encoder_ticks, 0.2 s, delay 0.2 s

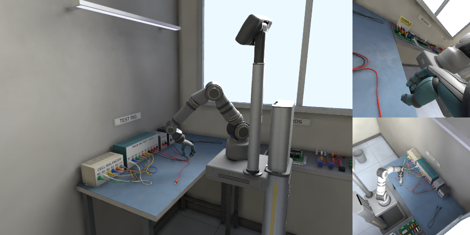R joints -45 27 -21 113 -5 75 168, 339 76 103, 9 -7 -99, -76 -64 -2, 19, tips 13 23 104, 18 55 105, 4 55 105. Torso joints 577. Base. Camera -270 1209 625, 50 -84 -22, -86 -51 -2
1533,2353,1804,3334,1987,2902,3960,19,13,23,104,18,55,105,4,55,105,577,0,0,2048

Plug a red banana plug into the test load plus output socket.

1537,2359,1804,3327,1989,2902,3955,20,13,23,104,18,55,105,4,55,105,577,-64,0,2049
